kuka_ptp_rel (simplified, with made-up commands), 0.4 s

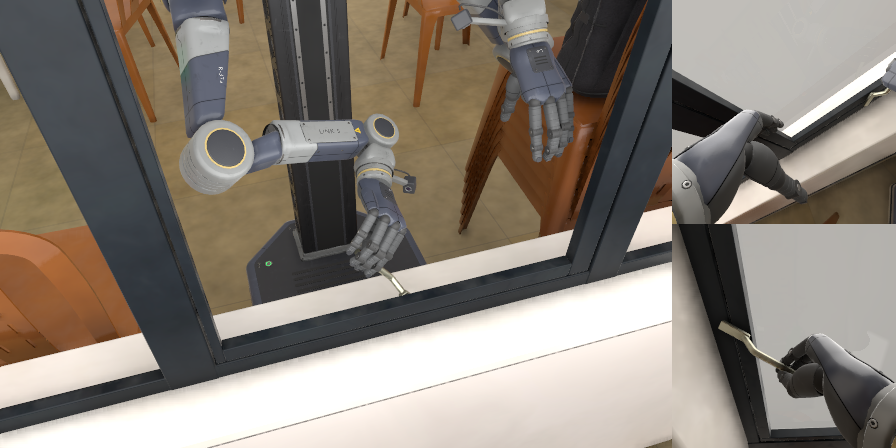R joints 1 52 -115 90 -12 -114 70, 431 -40 724, 48 -64 -60, 88 36 32, 0, tips 16 51 120, 21 58 126, 3 50 124, -13 53 121, -28 51 109. L joints 85 42 -75 139 40 -100 25, 358 254 864, 0 0 -100, -100 0 0, 96, tips 15 12 123, 21 -106 124, 4 -106 125, -13 -107 122, -28 -104 102. Torso joints 469. Camera 1018 -198 1382, -72 14 -68, 25 97 -6

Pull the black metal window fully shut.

R: PTP_REL {A1 -5.68, A2 -6.57, A3 7.37, A4 -7.64, A5 -13.00, A6 -0.53, A7 -20.30}
L: PTP_REL {A1 -0.13, A2 0.07, A3 0.12, A4 -0.08, A5 0.07, A6 -0.02, A7 0.04}
